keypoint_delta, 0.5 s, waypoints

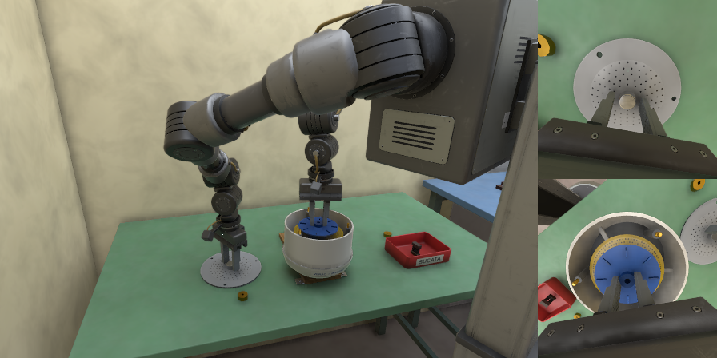R 138 430 817, 1 100 0, -100 0 6, 24. L -116 574 826, 0 100 1, -67 0 75, 42. Base. Camera 596, 0 35 94, 100 0 0

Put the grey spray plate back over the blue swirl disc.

R501507500475500502523500499 L500503500527501468472500531 B500500500
